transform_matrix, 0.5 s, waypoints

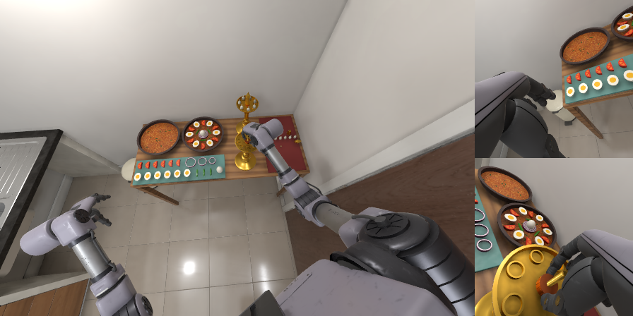R 548 -341 1092, 1 1 -100, 100 10 1, 11, tips 14 29 124, 22 67 125, 5 44 63, -12 42 56, -28 39 51. L 583 361 1143, -7 -3 -100, -99 11 7, 96, tips 15 12 123, 26 -105 124, 5 -106 125, -16 -106 122, -40 -102 103. Base. Camera 210 -35 1824, 35 -24 -91, -57 -82 0
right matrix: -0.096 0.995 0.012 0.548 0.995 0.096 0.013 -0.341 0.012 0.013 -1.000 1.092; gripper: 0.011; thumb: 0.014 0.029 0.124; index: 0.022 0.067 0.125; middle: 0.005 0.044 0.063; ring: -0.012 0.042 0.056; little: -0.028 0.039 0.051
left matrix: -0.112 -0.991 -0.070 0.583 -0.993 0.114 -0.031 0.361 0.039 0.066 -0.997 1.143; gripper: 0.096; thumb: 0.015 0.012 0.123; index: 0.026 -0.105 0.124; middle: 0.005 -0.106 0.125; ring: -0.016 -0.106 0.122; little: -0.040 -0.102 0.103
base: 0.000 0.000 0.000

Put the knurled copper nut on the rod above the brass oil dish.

right matrix: 0.849 0.529 0.012 0.546 0.529 -0.849 -0.014 -0.341 0.003 0.018 -1.000 1.092; gripper: 0.000; thumb: 0.018 0.046 0.119; index: 0.021 0.052 0.120; middle: 0.005 0.045 0.063; ring: -0.012 0.043 0.055; little: -0.028 0.040 0.050
left matrix: -0.112 -0.991 -0.069 0.583 -0.993 0.114 -0.031 0.361 0.039 0.065 -0.997 1.143
